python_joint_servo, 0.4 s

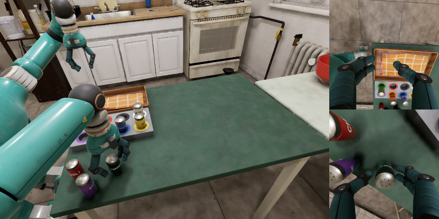R joints 138 77 -84 110 108 -92 18, 502 -192 47, -1 0 -100, 71 71 0, 50, tips 0 -34 145, 12 33 146, -12 33 147. L joints 145 98 -65 120 -53 113 64, 382 282 179, 0 0 -100, 100 1 0, 40, tips 0 29 145, 12 -28 147, -12 -28 146. Torso joints 221. Base. Camera 621 -524 480, 12 78 -61, 98 -20 -6
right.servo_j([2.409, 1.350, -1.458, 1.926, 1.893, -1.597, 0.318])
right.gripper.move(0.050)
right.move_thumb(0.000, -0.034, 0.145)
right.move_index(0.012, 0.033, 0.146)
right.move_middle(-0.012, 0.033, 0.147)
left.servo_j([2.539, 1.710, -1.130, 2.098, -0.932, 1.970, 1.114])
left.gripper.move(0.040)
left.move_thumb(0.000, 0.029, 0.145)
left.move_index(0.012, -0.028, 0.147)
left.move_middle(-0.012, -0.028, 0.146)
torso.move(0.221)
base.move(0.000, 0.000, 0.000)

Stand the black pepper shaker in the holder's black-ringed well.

right.gripper.move(0.034)
right.move_thumb(0.000, -0.026, 0.145)
right.move_index(0.012, 0.025, 0.146)
right.move_middle(-0.012, 0.024, 0.146)
left.move_thumb(0.000, 0.029, 0.146)
left.move_middle(-0.012, -0.028, 0.147)
